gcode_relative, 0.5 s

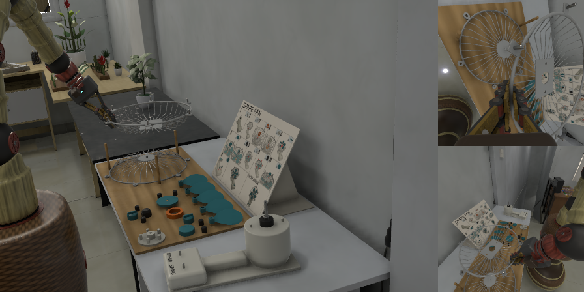R 380 489 970, 53 -12 -84, 81 -20 55, 3. Base. Camera 207 -1337 1476, 28 90 -33, 94 -32 -8

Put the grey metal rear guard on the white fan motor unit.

G91 G1 X41.2 Y-101.5 Z33.3 A0.1 B0.1 C-16.0 S0.0
